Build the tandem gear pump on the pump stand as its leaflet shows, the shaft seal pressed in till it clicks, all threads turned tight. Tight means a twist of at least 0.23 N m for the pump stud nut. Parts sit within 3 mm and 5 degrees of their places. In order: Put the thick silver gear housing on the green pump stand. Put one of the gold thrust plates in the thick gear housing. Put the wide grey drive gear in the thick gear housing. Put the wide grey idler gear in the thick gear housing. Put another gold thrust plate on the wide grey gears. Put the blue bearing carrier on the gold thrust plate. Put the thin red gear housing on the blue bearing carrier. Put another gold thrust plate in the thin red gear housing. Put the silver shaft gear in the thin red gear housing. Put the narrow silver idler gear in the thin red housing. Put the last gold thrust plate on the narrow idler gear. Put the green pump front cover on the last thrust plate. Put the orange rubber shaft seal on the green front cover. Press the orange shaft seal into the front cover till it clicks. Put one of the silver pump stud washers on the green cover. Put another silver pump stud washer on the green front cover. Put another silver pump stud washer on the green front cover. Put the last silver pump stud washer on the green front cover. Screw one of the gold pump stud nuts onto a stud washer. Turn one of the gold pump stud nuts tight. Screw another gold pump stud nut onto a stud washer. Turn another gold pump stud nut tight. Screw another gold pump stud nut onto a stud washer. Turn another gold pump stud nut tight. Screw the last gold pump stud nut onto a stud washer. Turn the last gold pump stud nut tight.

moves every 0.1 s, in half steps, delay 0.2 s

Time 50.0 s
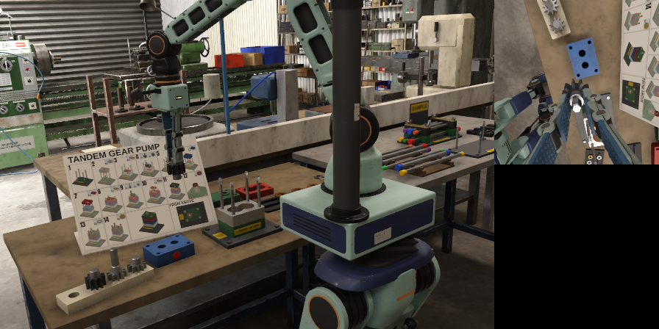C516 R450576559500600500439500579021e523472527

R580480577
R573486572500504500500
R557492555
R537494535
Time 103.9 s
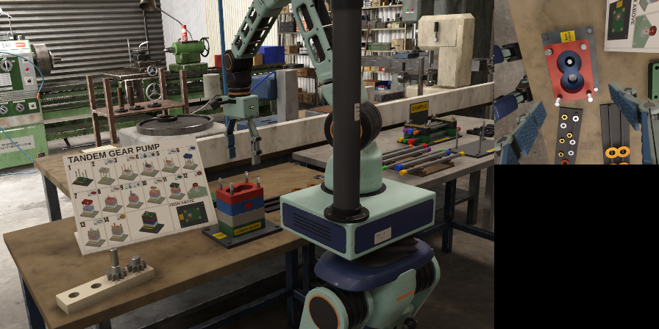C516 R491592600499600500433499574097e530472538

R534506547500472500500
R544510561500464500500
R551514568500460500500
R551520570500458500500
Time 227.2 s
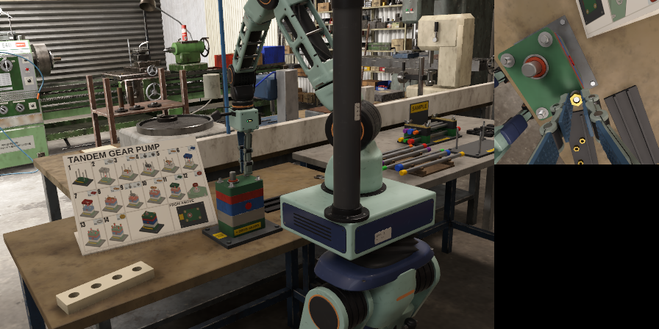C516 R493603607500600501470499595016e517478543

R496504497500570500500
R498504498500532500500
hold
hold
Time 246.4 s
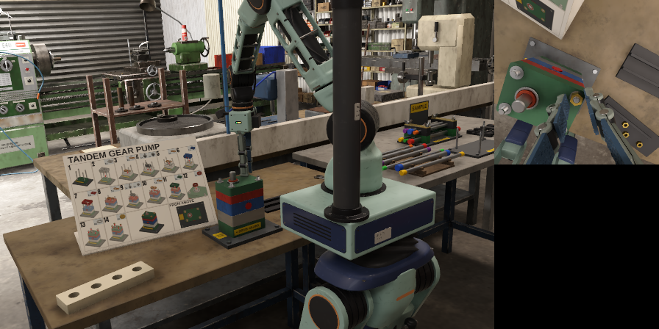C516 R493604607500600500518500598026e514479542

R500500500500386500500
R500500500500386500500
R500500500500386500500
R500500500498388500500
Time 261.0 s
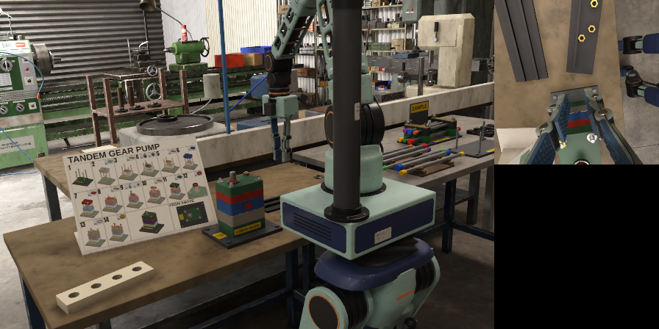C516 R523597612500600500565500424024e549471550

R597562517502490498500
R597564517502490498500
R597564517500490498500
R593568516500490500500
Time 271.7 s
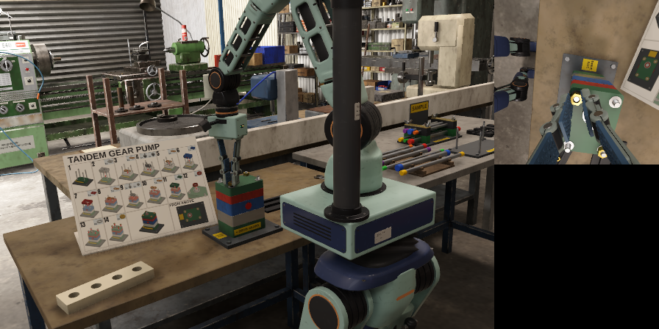C516 R482602581500600500420500559016e528472537

R500502498500594500500
R498502498500596500500
R498504498500588500500
R498504498500556500500
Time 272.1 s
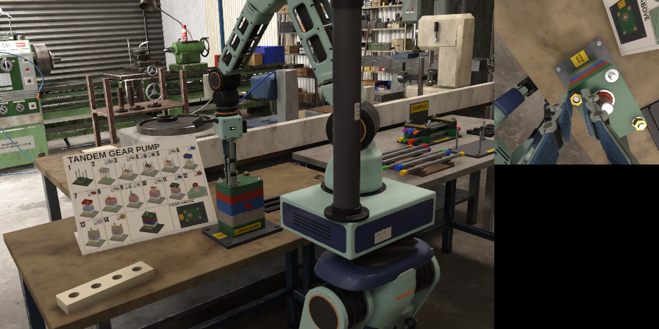C516 R482602581500600500479500598016e526472535

hold
hold
hold
R498502500500490500510
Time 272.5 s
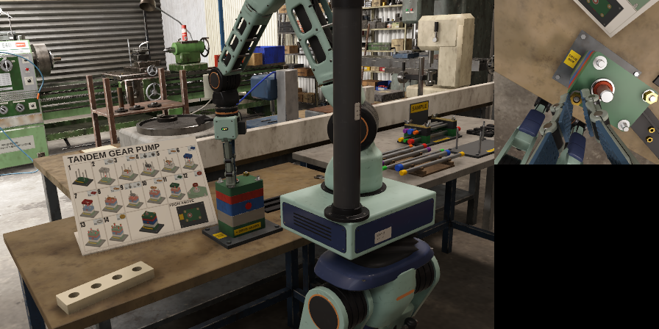C516 R482602581500600500513500599016e524472533

R498502500500474500508
R498502500498436500500
R500500502498404500500
R502498502500388500500
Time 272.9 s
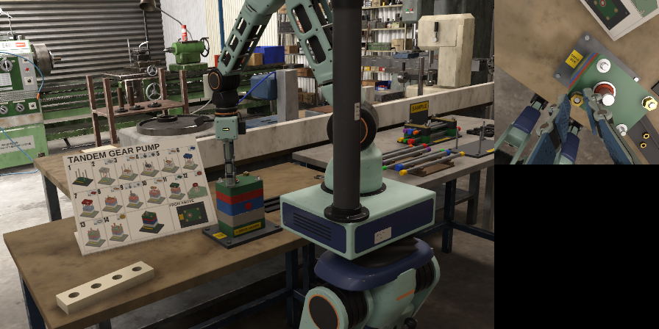C516 R482603581500600500498500600024e525472533

R500498500500384500500
R500500498500386500500
R500500500500386500500
R500500500500388500500
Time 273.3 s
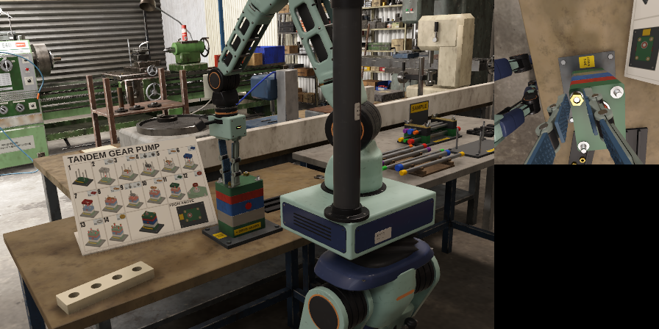C516 R482603581500600500424500565024e527472536

R500500500498386500500
R500500500498386500500
R500500502500386500500
R500500500500388500500
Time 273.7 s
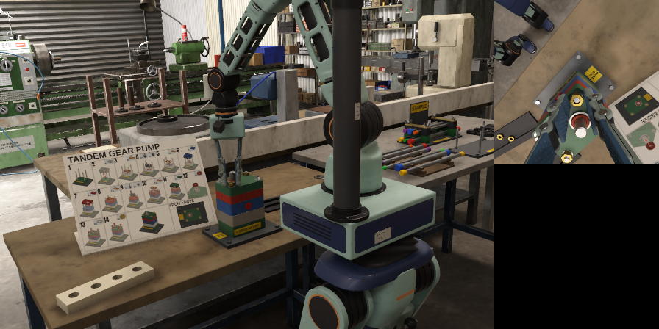C516 R482603581500600500401500485024e529472539

R500500500500388500500
R500500500500386500500
R500500500498386500500
R500500500498386500500
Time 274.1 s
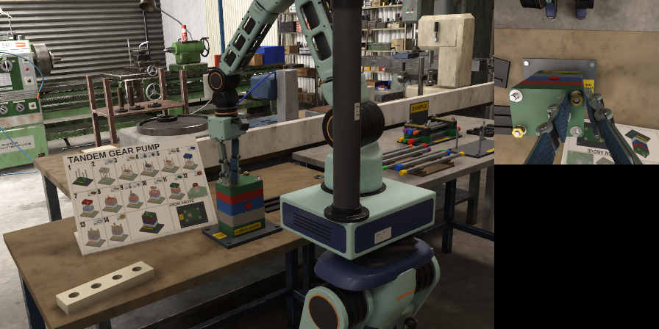C516 R482603581500600501445500416024e531472541

R500500500500386500500
R502500500500386500500
R500500500500386500500
R500500500500386500500
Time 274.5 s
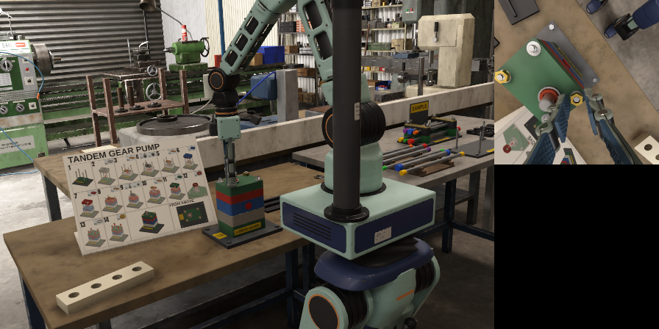C516 R482603581500600500528500404024e534472544

R500500500500386500500
R500500500500388500500
R500500500500386500500
R500500498500386500500
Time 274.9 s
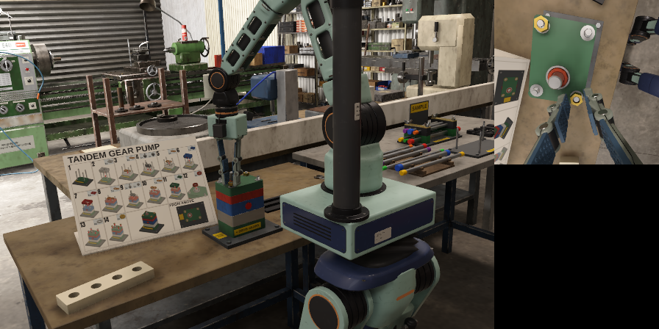C516 R482603581500600500591500459024e536472547

R500500500500396500500
R500500500500436500500
R500500500500478500500
hold
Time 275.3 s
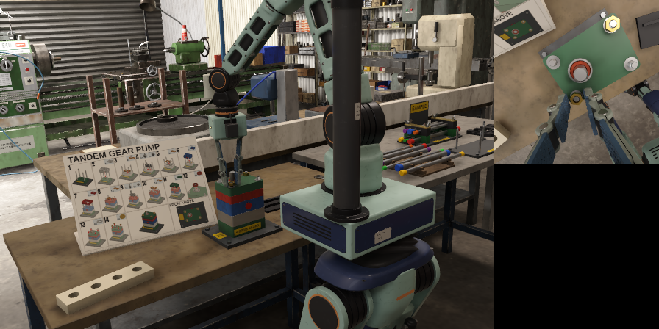C516 R482602581500600500594500535024e539473550

hold
R500500502500510500490
R500500502500526500500
R498500502500564500500
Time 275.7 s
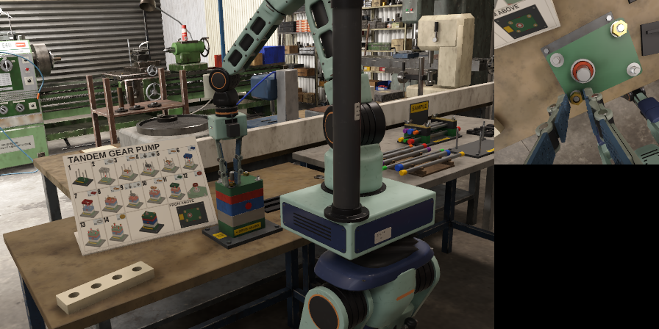C516 R482603581500600500592500539024e539473551

R500500502500600500500
R500500502500614500500
R500500502500620500497
R500500502500620500500
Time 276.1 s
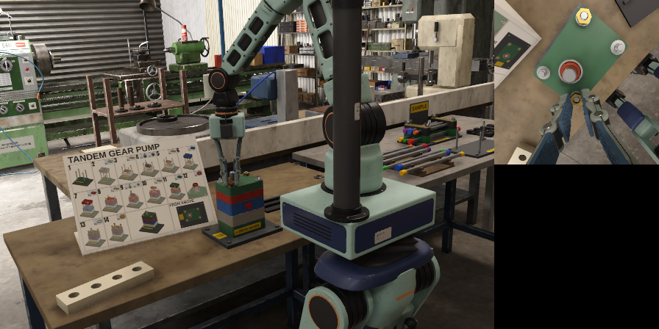C516 R482603581500600500599500485016e538473549

R500500502500618500500
R500500502500620500500
R500500500502616500500
R500500500502618500500
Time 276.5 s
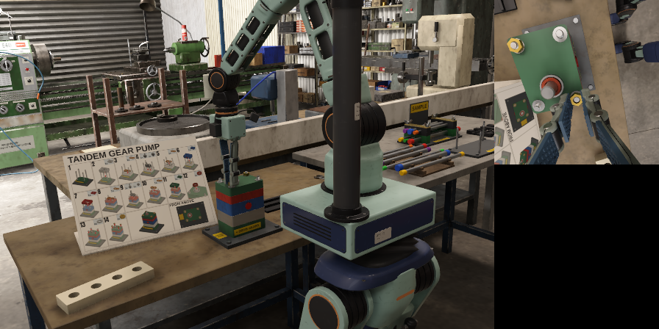C516 R482603581500600500549500413016e535472546

R500500502500618500500
R500500502500618500500
R500500502500620500500
R500500502500618500500
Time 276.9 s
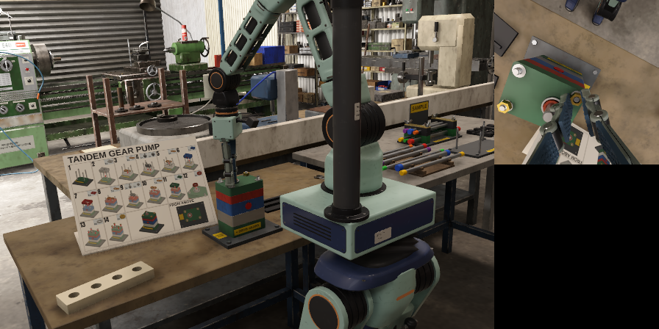C516 R482603581500600500464500407016e533472543

R500500502500620500500
R500500502500618500500
R500500502500620500500
R500500502500620500500
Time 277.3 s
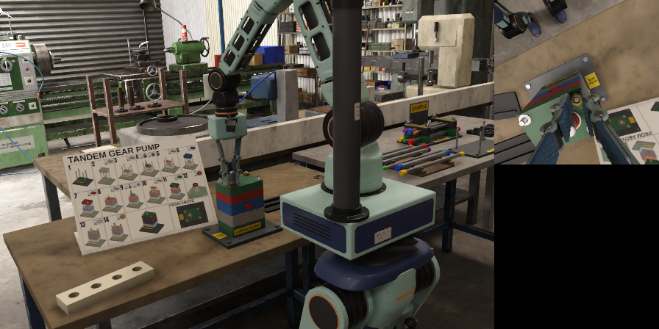C516 R482603581500600500405500470016e530472540

R500500502502618500500
R500500502502618498500
R500500502500618500500
R500500502500618500500
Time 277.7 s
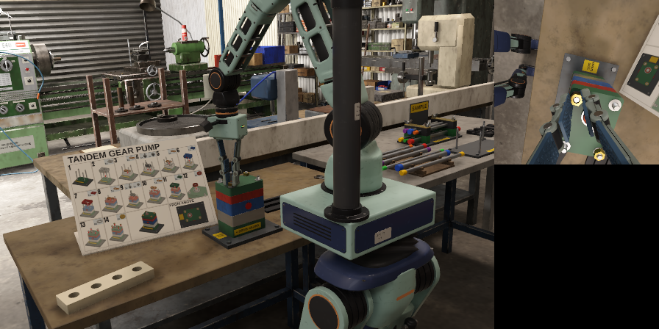C516 R482603581500600500417500556016e528472538

R500500502500618500500
R500500502502618500500
R500500502502612500500
R500500502500570500500
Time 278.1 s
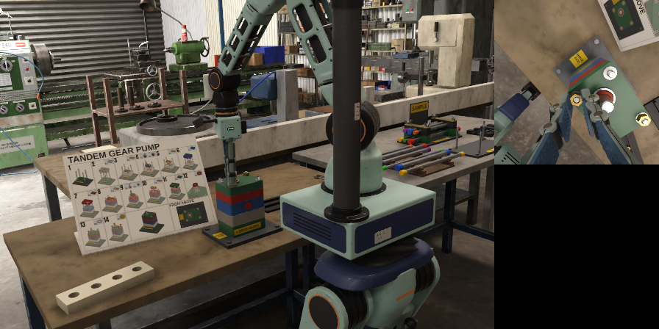C516 R482603581500600500491500600016e525472535

hold
hold
hold
R500500502500490500507
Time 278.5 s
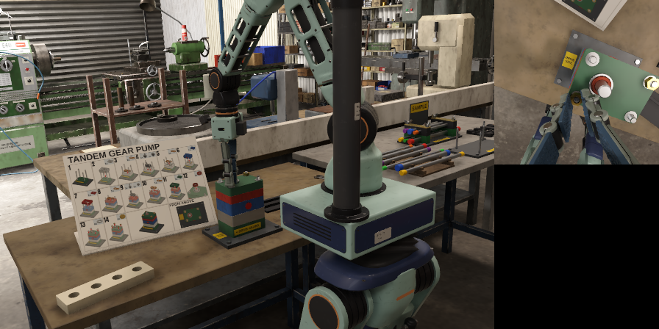C516 R482603581500600500533500594016e524473533

R500498502500474500500
R500498500500438500500
R500500498500404500500
R500502500500388500500
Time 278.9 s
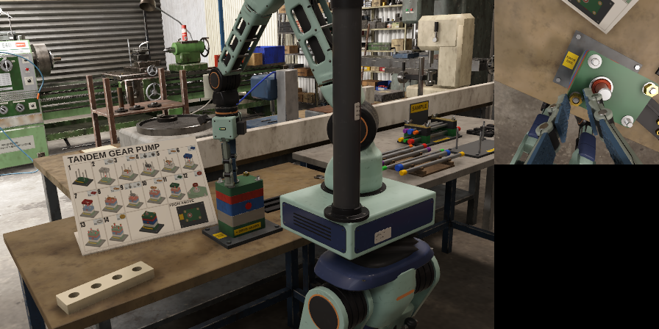C516 R482603582500600500519500598023e524472534

R500502500500386500500
R500500500500386500500
R500500498500388500500
R500500500500386500500
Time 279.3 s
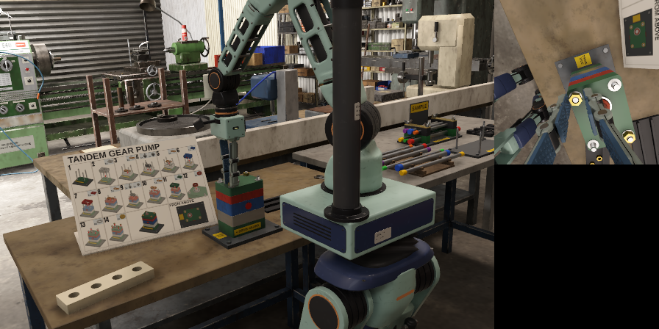C516 R482603581500600500440500580024e526472536

R500500500500388500500
R500500500500386500500
R502500500500386500500
R500500500498386500500
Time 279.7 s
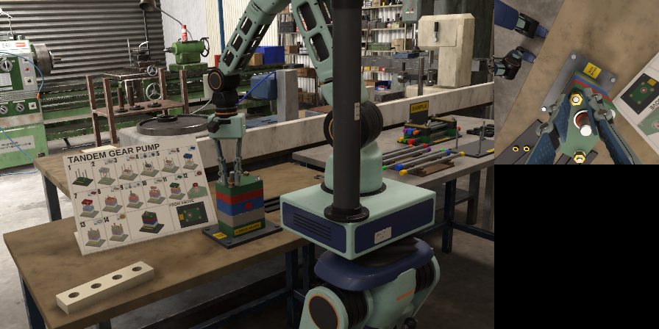C516 R482603581500600500400500507023e529472539

R500500500498386500500
R500500500500386500500
R500500500500386500500
R500500500500388500500
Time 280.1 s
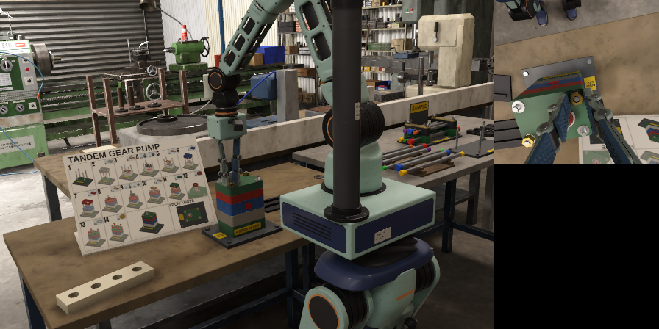C516 R482603581500600500430500429023e531472541

R500500500500386500500
R500500500500386500500
R500500500500388500500
R500500500500388500500
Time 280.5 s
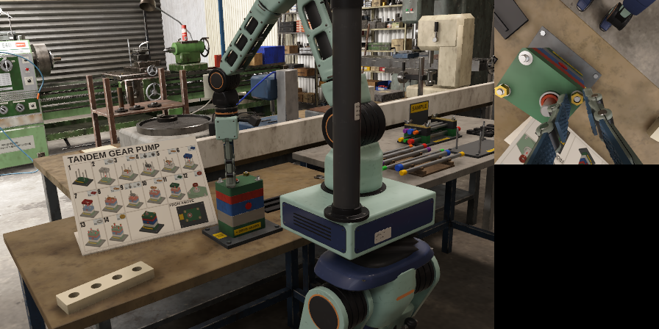C516 R482603581500600500508500400023e533472544

R500500500500388500500
R500500500500386500500
R500500500500386500500
R500500500500388500500
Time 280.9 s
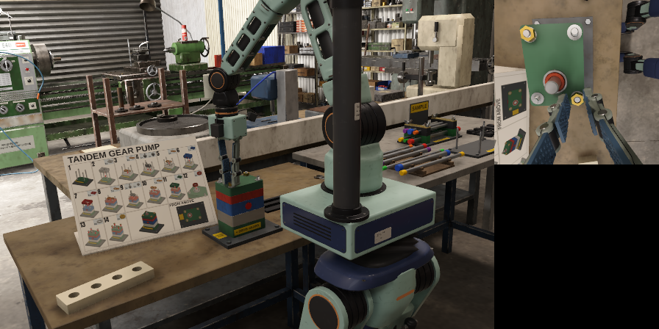C516 R482603581500600500581500441023e536472547

R500502500500396500500e506502509
R500500500500434500500
R500500500500476500500
hold
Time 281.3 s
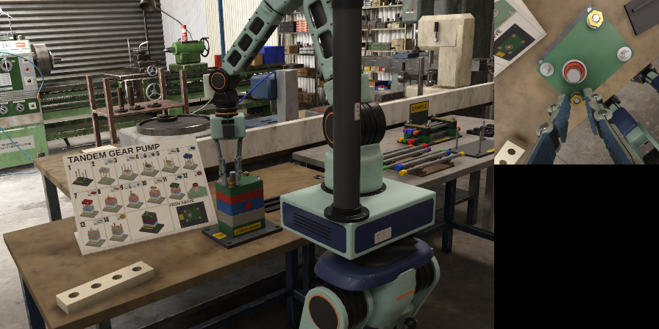C516 R482603581500600500599500515023e538473550

hold
R500500498500510500491
R500500498500526500500
R500500498500564500500
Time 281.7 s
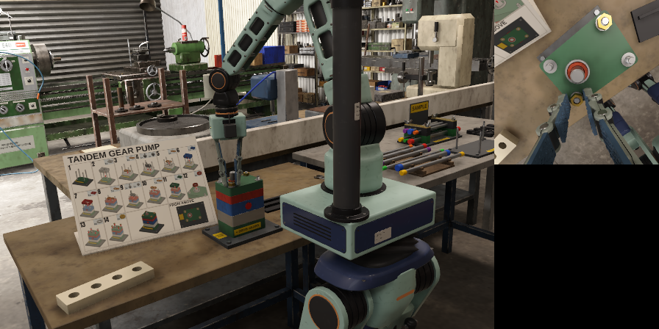C516 R482603581500600500598500519023e538473550

R500500500500600500496
R500500500500614500500
R500500500500618500500
R500500500500618500500
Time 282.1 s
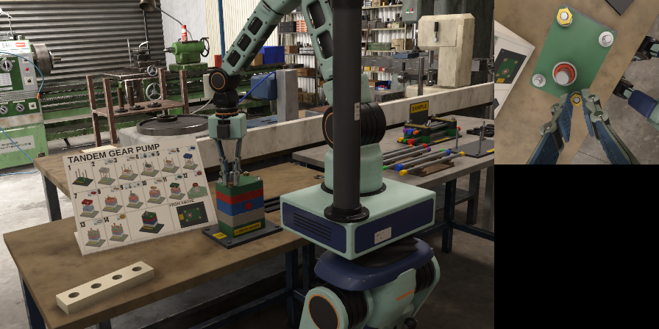C516 R482603581500600500593500464016e537472548

R500500500500620500500
R500500500500618500500
R500500500500618500500
R500500500500620500500
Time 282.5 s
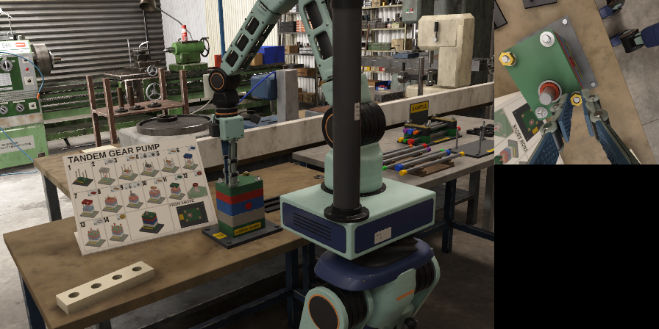C516 R482603581500600500531500405016e534472545

R500500500500620500500
R500500500500620500500
R500500500500620500500
R500500500500618500500
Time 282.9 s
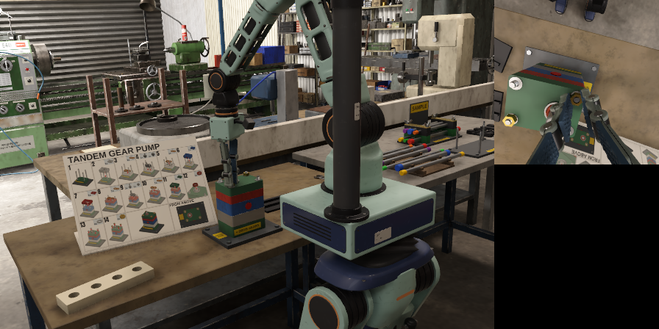C516 R482603581500600500445500416016e532472542

R500500500500618500500
R500500500500618500500
R500500500500620500500
R500500500500618500500
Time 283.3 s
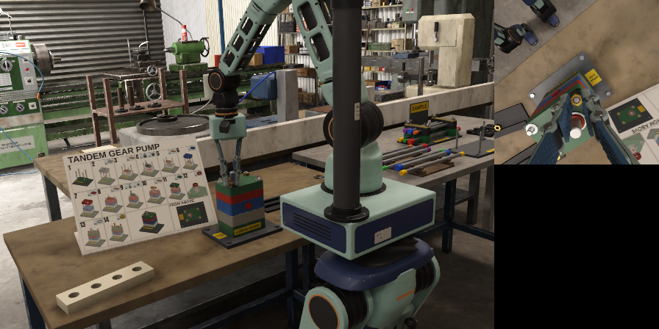C516 R482603581500600500401500490016e529472540

R500500500500618500500
R500500500500620500500
R500500500500620500500
R500500500500618498500
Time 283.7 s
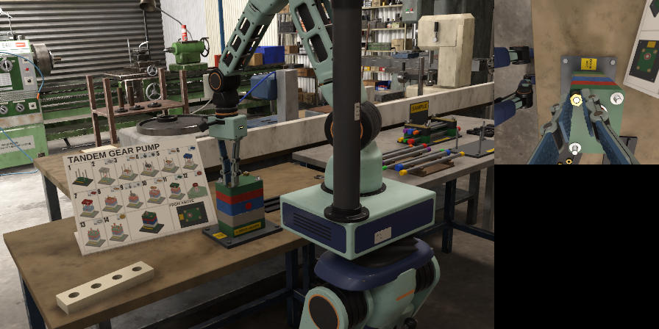C516 R482603581500600500430500571016e527472537

R498500500500618498500
R500500500502618500500
R500500500502610500500
R500500500500570500500
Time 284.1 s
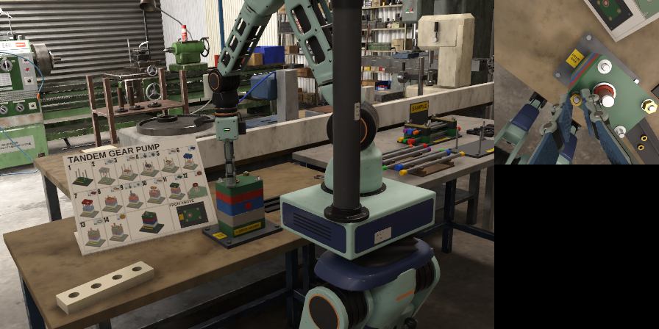C516 R482603581500600500511500599016e524473534

hold
hold
R498500500500500500500
hold
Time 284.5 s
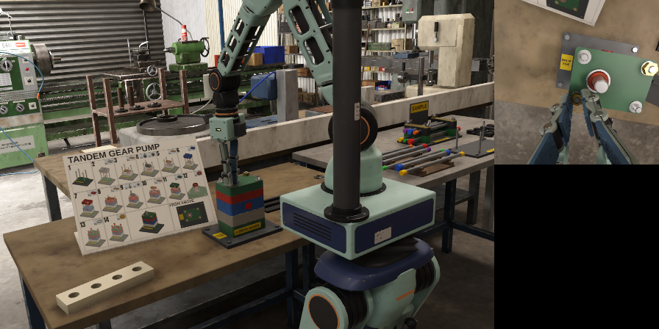C516 R482603581500600500551500586016e523473532

hold
R500498500500490500510
R500496500500474500507
R500496500500438500500
R500498500500406500500
R500500500500390500500
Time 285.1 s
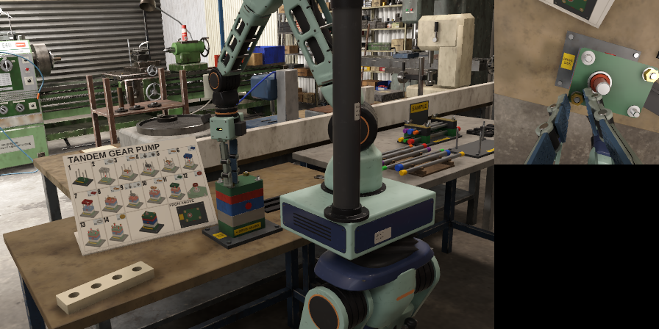C516 R482603581500600500538500593023e523473532

R500500500500386500500
R500500500500388500500
R500500500500386500500
R500500500500384500500
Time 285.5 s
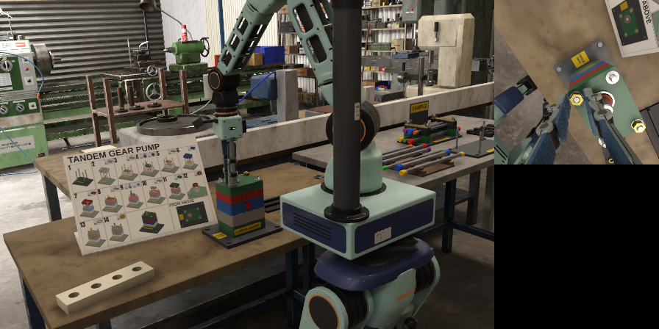C516 R482603581500600500458500591023e526472535

R500500500500388500500
R500500500498386500500
R502500500498388500500
R500500500500386500500
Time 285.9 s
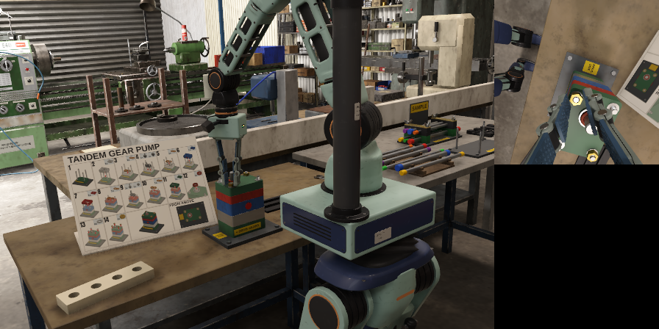C516 R482603581500600500404500527023e528472538

R500500500500386500500
R500500500500386500500
R500500500500386500500
R500500500500386500500
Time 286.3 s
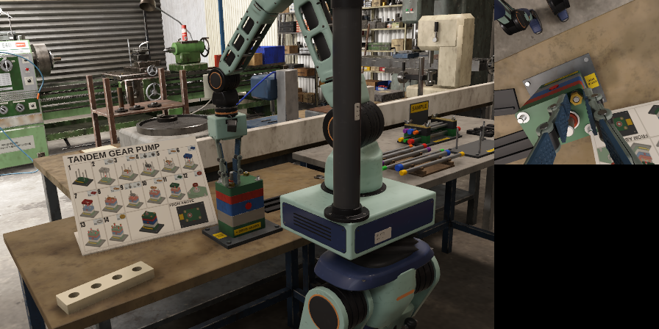C516 R482603581500600500417500445023e530472540

R500500500500388500500
R500500500500388500500
R500500500500388500500
R500500500500384500500
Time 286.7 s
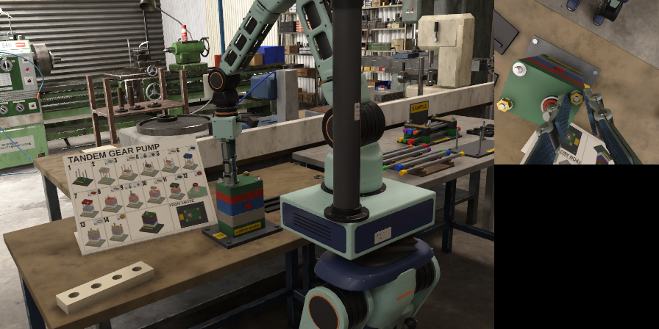C516 R482603581500600500486500401023e533472543

R500500500498384500500
R500500500500386500500
R500500500500386500500
R502502500500388500500
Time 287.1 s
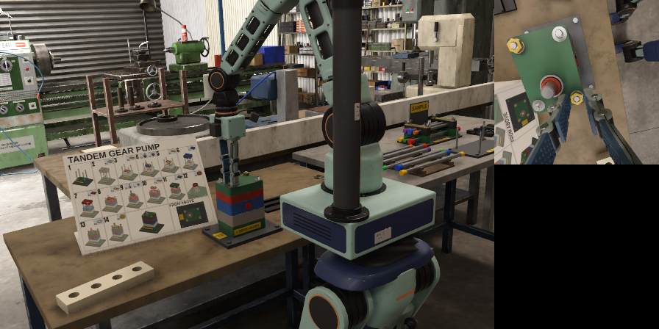C516 R482602581500600500567500426023e535472546

R500502500500392500500
R500502500500434500500
R500500500500478500500
hold
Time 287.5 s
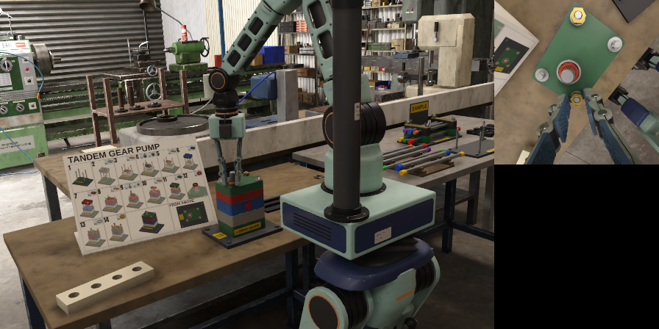C516 R482603581500600500600500495023e537473549

hold
R500500500500510500491
R500500500500526500500
R500500500500562500500
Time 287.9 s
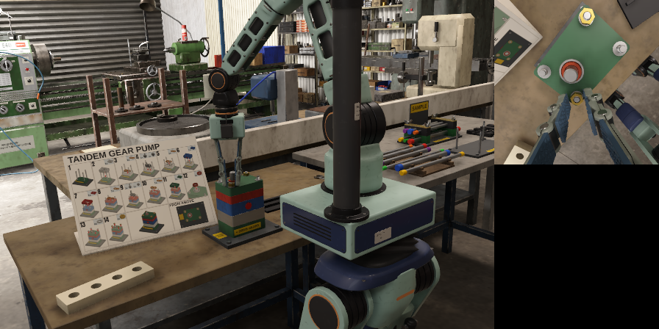C516 R482603581500600500600500498023e538473549

R500500500500594500500
R500500500500608500500
R500500500500614500497
R500500500500614500500
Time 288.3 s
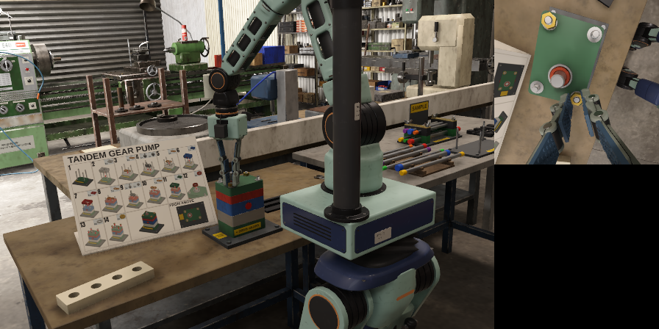C516 R482603581500600500585500448016e536472548

R500500500500612500500
R500500500500614500500
R500500500500612498500
R500500500500612498500
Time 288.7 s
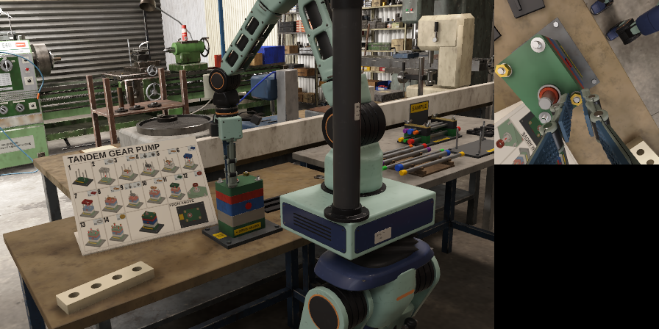C516 R482603581500600500516500401016e534472545

R500500500500614500500
R500500500500614500500
R500500500500614500500
R500500500500614500500
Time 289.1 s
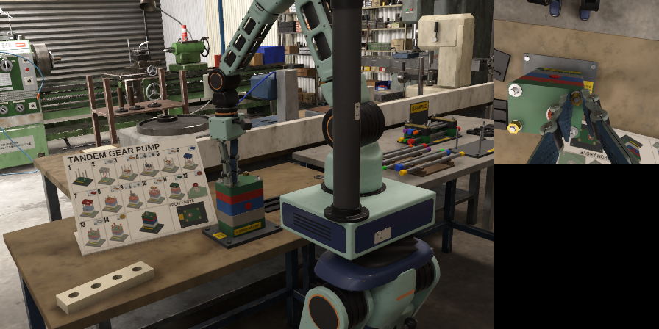C516 R482603581500600500436500423016e531472542

R500500500502612500500
R500500500502612500500
R500500500500614500500
R500500500500616500500
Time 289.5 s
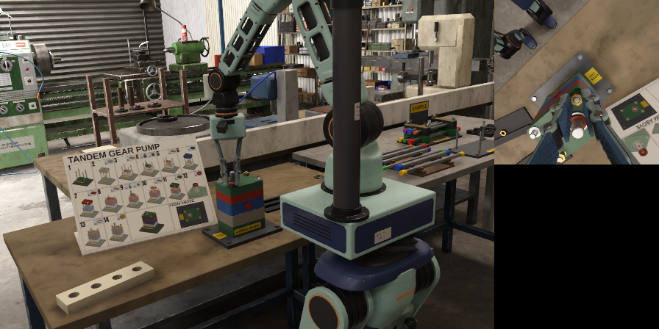C516 R482603581500600500400500497016e529472539

R500500500500614500500
R500500500500614500500
R500500500500614500500
R500500500500612500500
